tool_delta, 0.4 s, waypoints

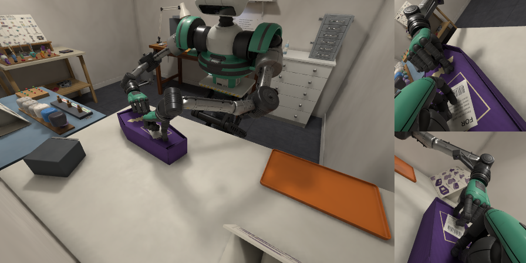R -201 416 652, 30 83 -47, 44 -56 -71, 0, tips 8 50 121, 18 44 123, 6 44 70, -10 41 63, -22 40 57. L -135 423 547, -12 99 -2, 59 6 -81, 29, tips 16 -16 107, 16 -77 108, 6 -44 74, -10 -40 66, -21 -39 60. Base. Camera 1272, 2 59 81, 100 -3 0

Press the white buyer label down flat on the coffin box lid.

R499495508501500500501t507499501i501495498m500500500r500500500l500500500 L500495506500500500501t500500500i500500500m500500500r500500500l500500500 B500500500
